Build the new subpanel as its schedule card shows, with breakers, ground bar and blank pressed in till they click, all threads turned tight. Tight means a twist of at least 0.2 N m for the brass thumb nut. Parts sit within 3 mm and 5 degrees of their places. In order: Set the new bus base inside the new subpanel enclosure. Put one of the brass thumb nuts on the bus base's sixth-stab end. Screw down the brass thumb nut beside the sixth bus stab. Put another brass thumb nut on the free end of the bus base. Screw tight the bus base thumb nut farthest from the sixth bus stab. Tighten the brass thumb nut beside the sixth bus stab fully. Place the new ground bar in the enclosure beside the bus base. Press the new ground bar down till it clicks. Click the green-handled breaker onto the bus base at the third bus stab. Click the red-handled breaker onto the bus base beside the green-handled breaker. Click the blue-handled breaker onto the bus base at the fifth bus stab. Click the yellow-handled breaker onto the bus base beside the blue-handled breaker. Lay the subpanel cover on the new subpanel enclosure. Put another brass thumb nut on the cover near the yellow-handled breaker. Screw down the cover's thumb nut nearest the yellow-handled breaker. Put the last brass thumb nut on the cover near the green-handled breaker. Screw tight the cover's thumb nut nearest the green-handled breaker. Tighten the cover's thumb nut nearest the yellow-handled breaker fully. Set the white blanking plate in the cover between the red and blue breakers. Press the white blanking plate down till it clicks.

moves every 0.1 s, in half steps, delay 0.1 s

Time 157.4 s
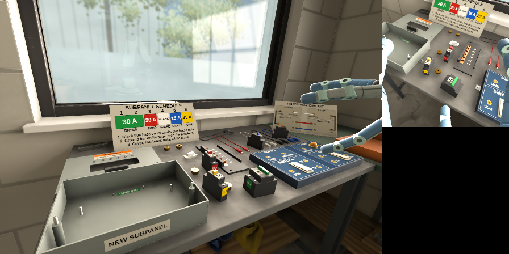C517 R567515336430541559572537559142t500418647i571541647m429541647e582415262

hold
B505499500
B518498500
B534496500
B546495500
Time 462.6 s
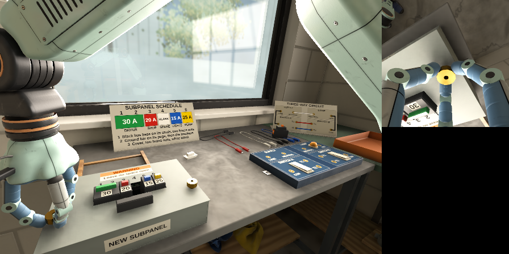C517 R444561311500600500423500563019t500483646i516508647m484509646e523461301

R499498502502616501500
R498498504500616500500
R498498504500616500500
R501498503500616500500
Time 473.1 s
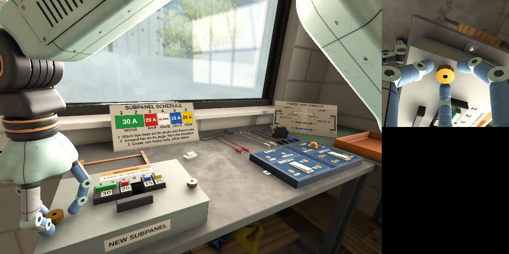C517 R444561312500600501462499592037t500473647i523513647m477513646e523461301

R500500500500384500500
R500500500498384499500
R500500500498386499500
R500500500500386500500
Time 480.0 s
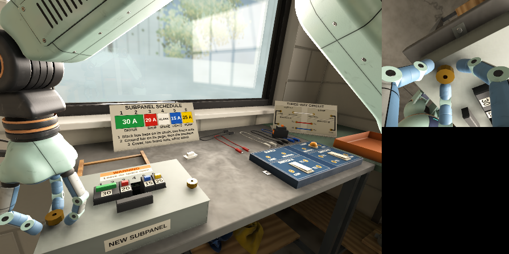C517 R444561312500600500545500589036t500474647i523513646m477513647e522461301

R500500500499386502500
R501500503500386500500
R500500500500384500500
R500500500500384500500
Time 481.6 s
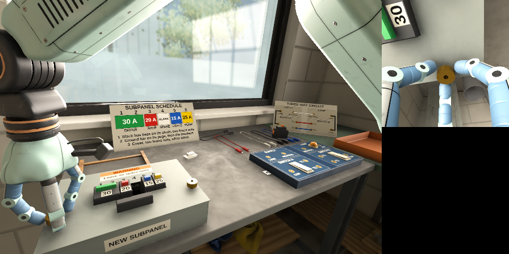C517 R444561312500600500485500401029t500477646i520511646m481511646e523461301

R500500500500386500500t500502500i498499500m502499500
R500500500500386500500t500497502i503502503m497503502
R500500500499386502500t500495502i504502502
R500500500499394502500t500503501m498502501
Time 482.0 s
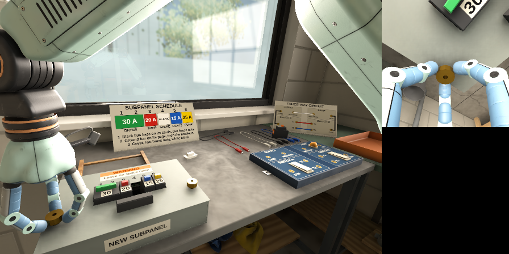C517 R444561312500600500565500424027t500479646i518511646m481511646e522461301

R500500500500432500500
R500500500t500505500
Rt500501499i499499499m502499499
Rt500506497i492495497m508495497
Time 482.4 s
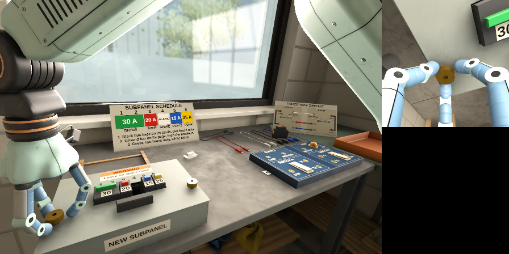C517 R444561312500600500590500457027t500482647i520512647m480512647e522461301

Rt500510495i487492494m514492494
Rt500511495i487493494m513493494
Rt500508496i493496497m509495496
R502498501500508500500
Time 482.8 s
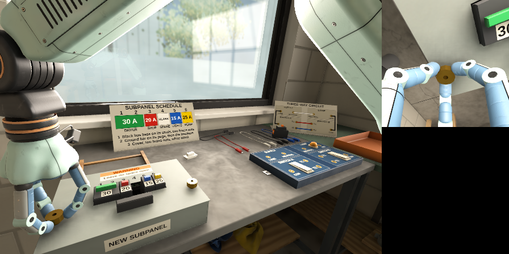C517 R444561312500600500590500456020t500483646i516509645m484510645e522461301

R502498501500548500500
R502500501500590500500t500509496i492496496m509494495
R502500501500610500500t500510495i490495495m510493494
R500498500500614500500t500512494i489494494m512492493
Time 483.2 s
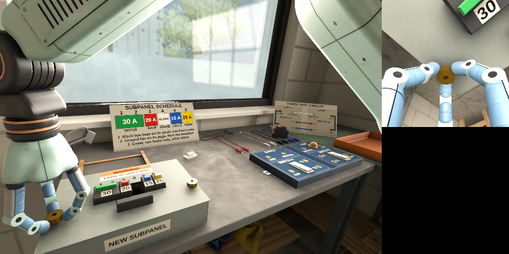C517 R444561312500600500562500421020t500483646i516509645m484510645e522461301

R500498500500616500500i488494494m513492493
R500498500500614500500
R500498500500616500500
R500498500500614500500
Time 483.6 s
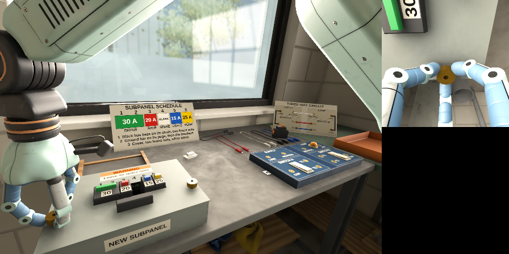C517 R444561312499600500480500402020t500483646i516509645m484510645e523461301

R500498500500614500500
R500498500500616500500
R500498500500616500500
R500498500498614499500m511491494
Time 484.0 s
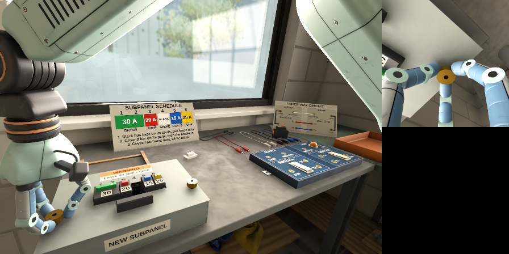C517 R444561312499600501413500452020t500483646i516508645m484510645e523461301

R500498500498616499500
R500498500500616500500
R500498500500616500500
R499498502500616500500
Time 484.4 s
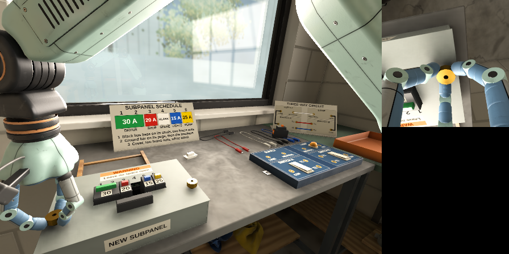C517 R444561312500600500406500535020t500483646i516508645m484509645e523461301

R499498502500616500500
R499498502500614500500
R499500502500614500500
R499500502500616500500
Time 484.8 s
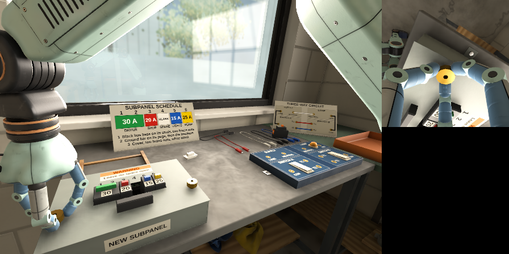C517 R444561312500600500466500594020t500483646i516508645m484509645e523461301

R499498502500616500500
R499498502500616500500
R501498503500614500500
R501500503500616500500
